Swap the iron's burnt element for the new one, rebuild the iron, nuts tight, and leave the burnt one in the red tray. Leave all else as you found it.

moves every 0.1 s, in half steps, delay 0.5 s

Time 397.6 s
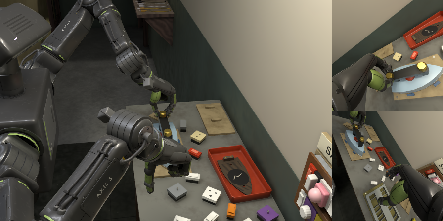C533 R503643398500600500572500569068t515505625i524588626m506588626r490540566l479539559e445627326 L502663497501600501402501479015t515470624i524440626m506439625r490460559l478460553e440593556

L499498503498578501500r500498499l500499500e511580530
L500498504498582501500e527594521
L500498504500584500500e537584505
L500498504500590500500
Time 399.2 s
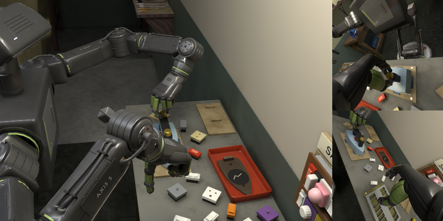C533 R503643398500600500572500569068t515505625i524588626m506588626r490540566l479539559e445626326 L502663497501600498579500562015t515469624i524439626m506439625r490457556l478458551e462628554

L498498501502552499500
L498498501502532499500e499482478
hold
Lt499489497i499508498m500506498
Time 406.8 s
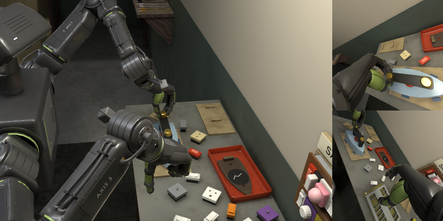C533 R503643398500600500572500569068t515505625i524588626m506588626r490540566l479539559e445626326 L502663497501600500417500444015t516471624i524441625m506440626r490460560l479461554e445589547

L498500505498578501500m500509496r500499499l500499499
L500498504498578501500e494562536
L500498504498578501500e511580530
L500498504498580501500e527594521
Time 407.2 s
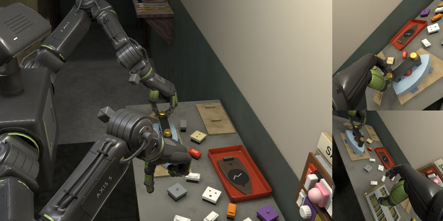C533 R503643398500600500572499569068t515505625i524588626m506588626r490540566l479539559e445626326 L502663497501600501401501515015t516470624i524441625m506440626r490459557l478459552e436599564

L501498506498584501500e537584505
L501500506499590503500
L500500504499596503500
L500498504499600503500t498486496i498510497r499499500
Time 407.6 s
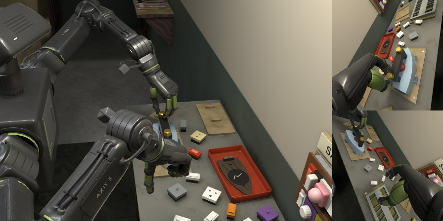C533 R503643398500600500572499569068t515505625i524588626m506588626r490540566l479539559e445627326 L502663497502600501427501568015t516470624i524440625m507440626r490458556l478458551e435613572

L500498504499602503500
L502500504499600503500e569510437
L500500504501600502500e565492430
L499498503501602502500
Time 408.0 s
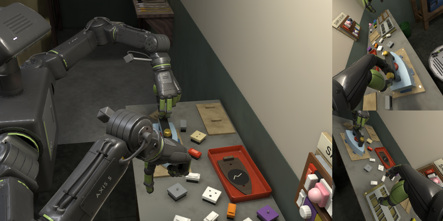C533 R503643398500600500572499569068t515505625i524588626m506588626r490540566l479539559e445626326 L502663497502600500486500599015t516470624i525440625m507439626r490458556l478458551e444626570

L499500503501602502500e554492424
L501500502501600502500e543470424
L501498502503596501500e525432428
L501498502503590501500e510408428
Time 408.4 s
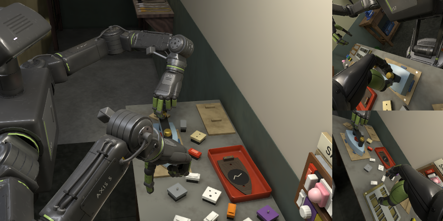C533 R503643398500600500572500569068t515505625i524588626m506588626r490540566l479539559e445626326 L502663497502600499558500581015t515470624i525440626m507439626r489457556l478458551e458628558

L501498502503586501500t501485496m499510496e502412429
L501498502500574500500e497436444
L500498500500552500500e495462465
L498498501500530500500
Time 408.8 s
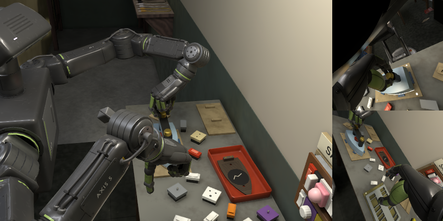C533 R503643398500600500572500569068t515505625i524588626m506588626r490540566l479539559e445626326 L502663497501600498596499528015t514470624i525441626m507439626r489457556l478458551e466625546

hold
hold
hold
L500492500502490499500t501492498i498505499m500506498
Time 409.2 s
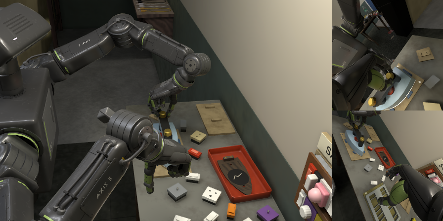C533 R503643398500600500572500569068t515505625i524588626m506588626r490540566l479539559e445626326 L502663497501600498595498469015t514470624i525441626m507439626r489457556l478458551e467608533

L500486500500476500500t500499500i500501500m500501500e497490497
L498482501500458500500t500502500i500498500m500498500
L498482501500442500500t500504500i500497499m500497499
L499490503500422500500t500509500i500489499m500490499r500501502l500501501e490502531
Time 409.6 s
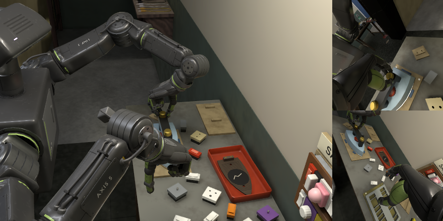C533 R503643398500600500572500569068t515505625i524588626m506588626r490540566l479539559e445626326 L502663497501600498592498461015t514470624i525441625m507439626r489457556l478458551e467607531

L499498503500408500500t500507500i499488499m500490499l501502503e481502546
L497498503498404501500t501504500i499491500m499493499r500502506l501502505e475520568
L496498502498404501500i499497500r500501504l500500504e471538583
L496498502500402500500l500500503e463548590
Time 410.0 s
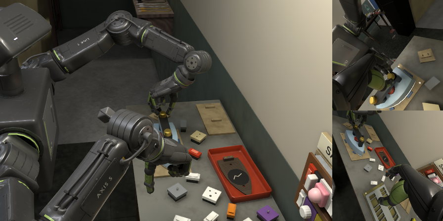C533 R503643398500600500572500569068t515505625i524588626m506588626r490540566l479539559e445626326 L502661496502600499599498489020t514472624i525438626m507436626r489457556l478458551e466606533

L497498503500400500500m500501500r500500502e453544588
L499498503499400498500l501500502
L498498501499402498500r500500502
L496496502498404501500r500500502e430478550
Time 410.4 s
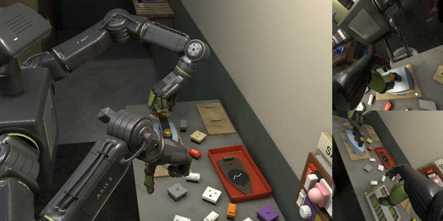C533 R503643398500600500572500569068t515505625i524588626m506588626r490540566l479539559e445627326 L502661497502600499582499557037t515479624i524427625m506427625r490459561l478460556e461610546

L496498502498404501500r500500502l500500501
L498498501500404500500e435458526
L498498501499406498500
L497496499499414498500l501501501e450432491
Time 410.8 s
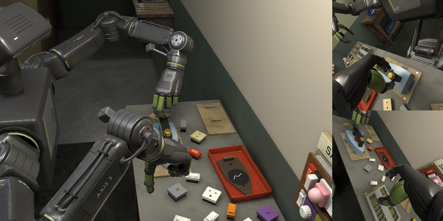C533 R503643398500600500572500569068t515505625i524588626m506588626r490540566l479539559e445626326 L503660497502600500521499598036t515479624i524427625m506428625r490459563l478460558e449615563

L497498499497420499500
L499496498498424501500e469408448
L499498498498428501500r500500501
L498498501500430500500e484418424
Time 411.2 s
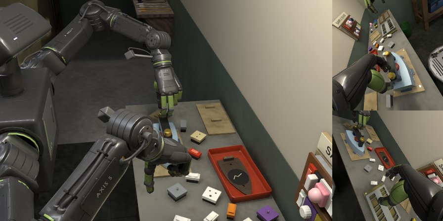C533 R503643398500600500572500569068t515505625i524588626m506588626r490540566l479539559e445626326 L503660498502600501451500587036t515479624i524427625m506428625r490459565l478460559e435606569

L498498501500430500500e501450443
L501498502500426500500e519480463
L501498502500420500500e536500473
L501500502500412500500e555514476
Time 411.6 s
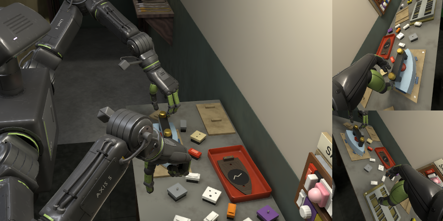C533 R503643398500600500572500569068t515505625i524588626m506588626r490540566l479539559e445626326 L502660498502600500411502546036t515479624i524427625m506428625r490459566l479461560e428587559

L502498499499406498500e570522469
L502498499497402499500
L500500500498402501500
L498500501500402500500
